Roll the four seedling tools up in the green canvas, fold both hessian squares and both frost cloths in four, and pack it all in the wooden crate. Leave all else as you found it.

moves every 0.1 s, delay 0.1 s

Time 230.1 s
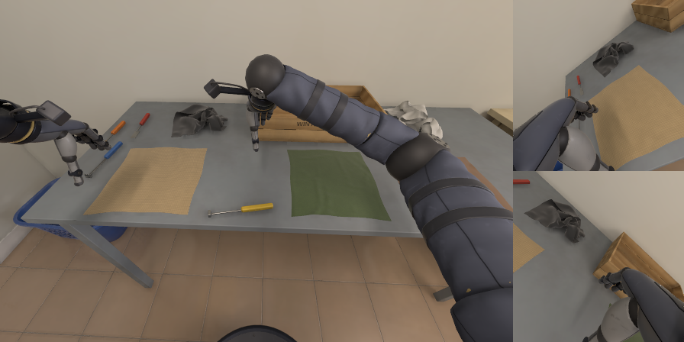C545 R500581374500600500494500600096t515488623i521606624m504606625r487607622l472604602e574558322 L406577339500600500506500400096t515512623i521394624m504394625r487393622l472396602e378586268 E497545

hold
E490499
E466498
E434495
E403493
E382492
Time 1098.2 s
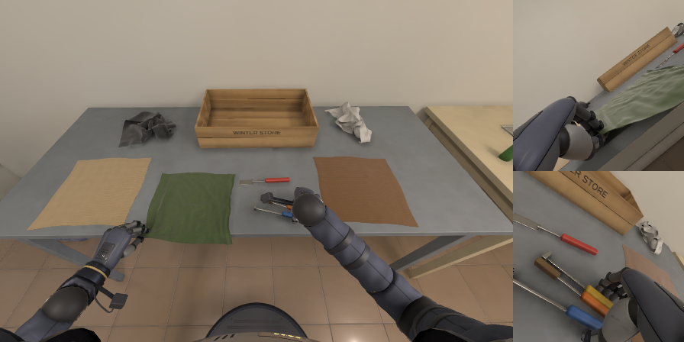C550 R534647337500600500528500596057t515513625i521585626m504584625r487585622l473587609e585624261 L415647315515579560486561422000t514453622i522445626m504446625r488451622l473449610e392595195 E500550

Rt500501500i500496500m500495500r500496500l500496500
hold
Ri500496500
Rt500505499
Rt500511498i500495499m500497499r500497500l500497500
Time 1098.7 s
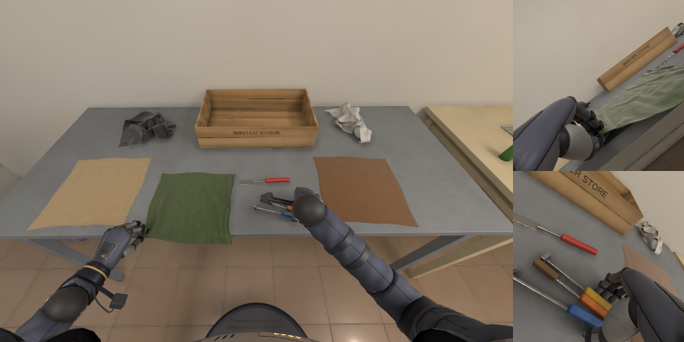C550 R534647337500600500528500596050t515514625i521580626m504579626r488580622l473582609e585624261 L415647315515579560486561422000t514453622i522445626m504446625r488451622l473449610e392595195 E500550

Rt501517497i500492499m500494499
Rt501518497i500490499m500493499r500494500l500494500
Rt500496501i500498500m500499500r500499500l500499500
Rt500498501i500499500r500499500l500496500
Rt500506500i500496500m500498500r500499499
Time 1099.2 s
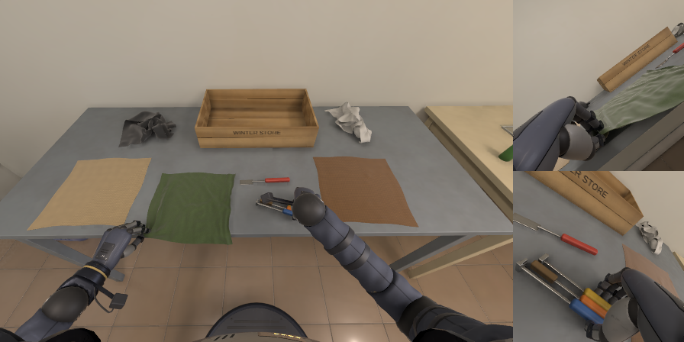C550 R534647337500600500528500596043t515519624i521578625m504577625r487577622l473577609e585624261 L415647315515579560486561422000t514453622i522445626m504446625r488451622l473449610e392595195 E500550

Rt501516497i500493499m500497499r500497499
Rt501521495i500490498m500496499
Rt501516496i500492498m500497499
Rt501518496i500490498m500494499l499498500
Rt501519496i499488499
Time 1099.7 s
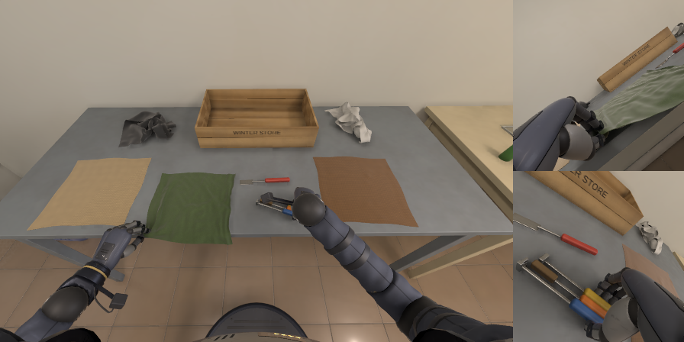C550 R534648337500600500528500596041t516521624i521577625m504577625r487576621l473574609e585624261 L415647315515579560486561422000t514453622i522445626m504446625r488451622l473449610e392595195 E500550

Rl500499500
Rt500519495r500497500
Ri500488498
Ri500489498
Rt500518496
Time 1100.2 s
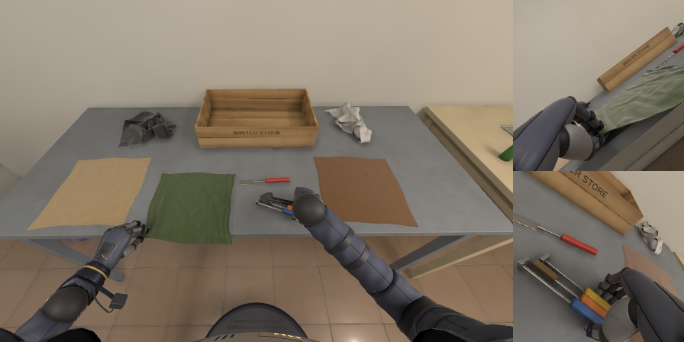C550 R534647337500600500528500596040t516521624i521577626m504577625r487576622l473573609e585624261 L415647315515579560486561422000t514453622i522445626m504446625r488451622l473449610e392595195 E500550

hold
Rt500519495
Ri500489498
hold
hold
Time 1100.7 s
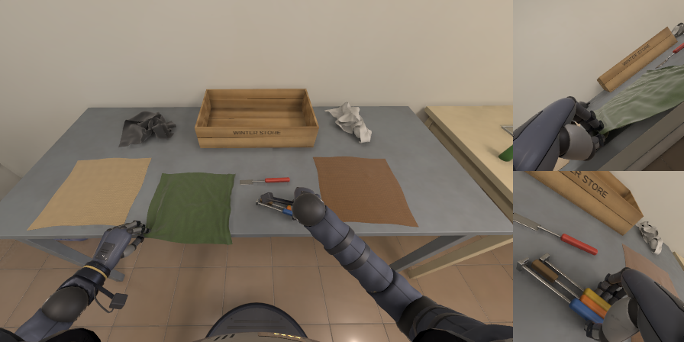C550 R534647337500600500528500596040t516521624i521577625m504576625r487575622l473573609e585624261 L415647315515579560486561422000t514453622i522445626m504446625r488451622l473449610e392595195 E500550

Rt500519496
Rt500516496i500490498m500495499
Rt500519495i500489498
Rt500520495m501494499
hold
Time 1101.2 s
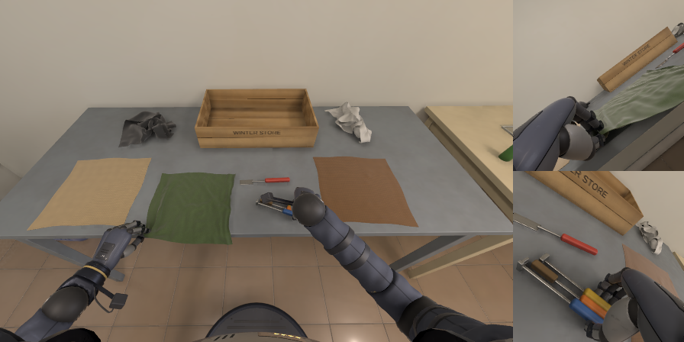C550 R534647337500600500528500596040t515521624i521577625m504576625r487575622l473573609e585624261 L415647315515579560486561422000t514453622i522445626m504446625r488451622l473449610e392595195 E500550

hold
hold
hold
hold
hold
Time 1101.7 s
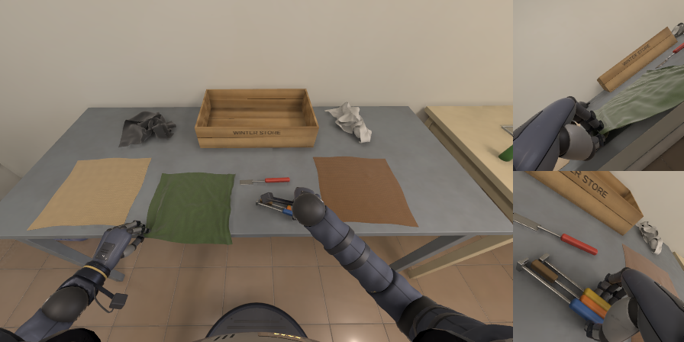C550 R534647337500600500528500596040t515521624i521577625m504576625r487575622l473573609e585624261 L415647315515579560486561422000t514453622i522445626m504446625r488451622l473449610e392595195 E500550

hold
hold
Rm500494499
hold
hold
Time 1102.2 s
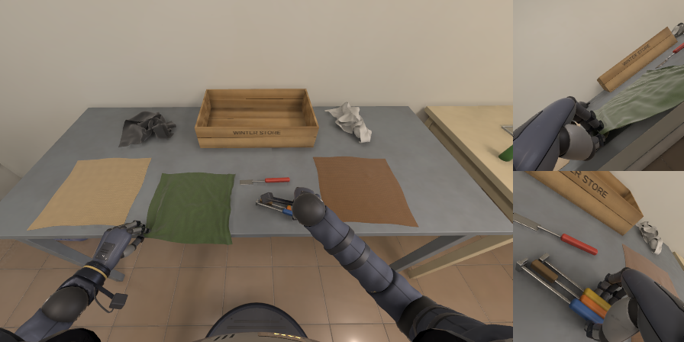C550 R534647337500600500528500596040t515521624i521577625m504576625r487575622l473573609e585624261 L415647315515579560486561422000t514453622i522445626m504446625r488451622l473449610e392595195 E500550

Rt500520495
hold
hold
hold
hold
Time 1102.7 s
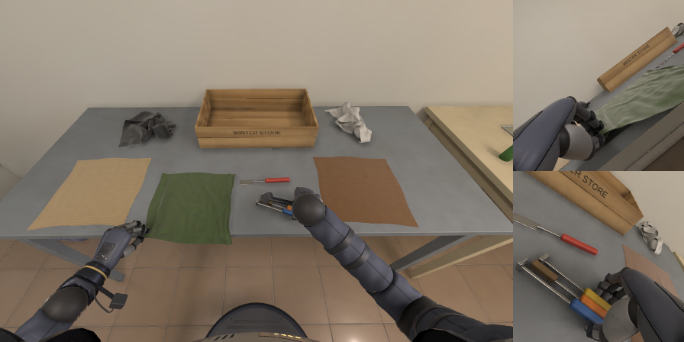C550 R534647337500600500528500596040t515521624i521577625m504576625r487576622l473573609e585624261 L415647315515579560486561422000t514453622i522445626m504446625r488451622l473449610e392595195 E500550

hold
hold
hold
hold
hold
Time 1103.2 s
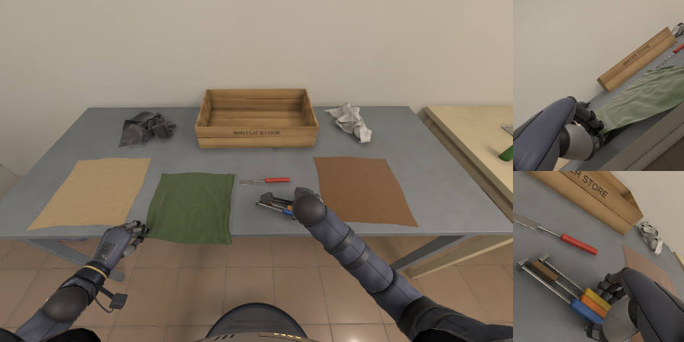C550 R534647337500600500528500596040t515521624i521577625m504576625r487576622l473573609e585624261 L415647315515579560486561422000t514453622i522445626m504446625r488451622l473449610e392595195 E500550

hold
hold
hold
Rr501497499
hold
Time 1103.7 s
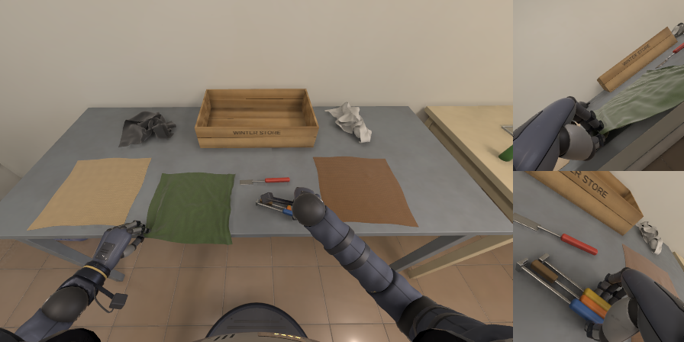C550 R534647337500600500528500596040t515521624i521577625m504576625r487576622l473573609e585624261 L415647315515579560486561422000t514453622i522445626m504446625r488451622l473449610e392595195 E500550

hold
hold
Rr500498500
hold
hold
